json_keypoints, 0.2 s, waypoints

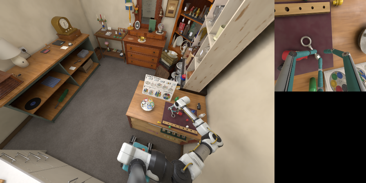R 618 -216 872, 3 16 -99, 56 82 15, 29, tips 0 -21 199, 18 11 199, -18 11 199. Base. Camera 45 17 1972, 51 21 -84, 37 -93 -1
{"arm": {"points": [613.9, -235.5, 990.8, 604.0, -236.3, 868.8, 631.3, -196.2, 876.1], "thumb": [0.0, -21.0, 199.5], "index": [17.9, 10.6, 199.3], "middle": [-18.0, 10.6, 199.4]}, "base": [0.0, 0.0, 0.000]}

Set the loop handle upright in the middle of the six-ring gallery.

{"arm": {"points": [612.9, -248.4, 969.8, 607.6, -264.7, 848.6, 632.3, -222.3, 851.7], "thumb": [0.0, -20.3, 199.2], "index": [17.9, 10.7, 199.2], "middle": [-17.5, 10.5, 199.4]}}
